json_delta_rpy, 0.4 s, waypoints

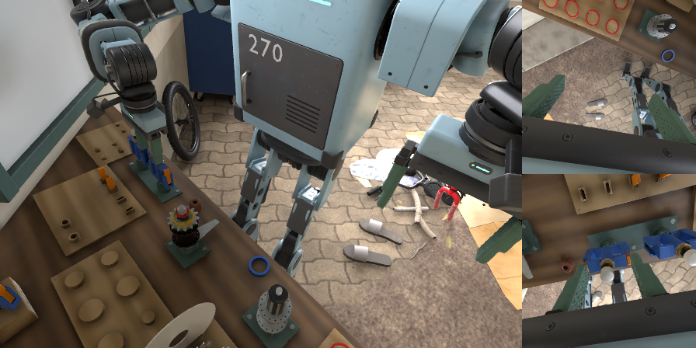R 335 -175 958, 0 0 -100, -14 -99 0, 55. L 307 380 1149, 0 0 -100, 0 -100 0, 110. Base. Camera 626 336 1427, -60 -40 -69, -62 78 8

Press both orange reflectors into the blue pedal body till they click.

{"right": {"position": {"x": -11.6, "y": 7.2, "z": -34.5}, "rotation": {"roll": 0.1, "pitch": 0.0, "yaw": -0.1}}, "left": {"position": {"x": 0.0, "y": -0.1, "z": 0.0}}, "base": {"forward": 0.2, "left": -0.1, "turn_left": 0.0}}
